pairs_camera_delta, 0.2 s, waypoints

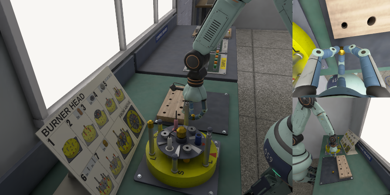R 194 76 925, 5 86 51, 84 -31 45, 12, tips 0 -13 145, 12 8 146, -12 8 145. Base. Camera 1448, -5 -86 -51

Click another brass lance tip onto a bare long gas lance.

position x=-2 y=-39 z=-29 rotation rx=+0.3 ry=-0.3 rz=-0.6 grip=+14 thumb thumb_x=+0 thumb_y=+26 thumb_z=-18 index index_x=-34 index_y=-20 index_z=-30 middle middle_x=+33 middle_y=-20 middle_z=-29
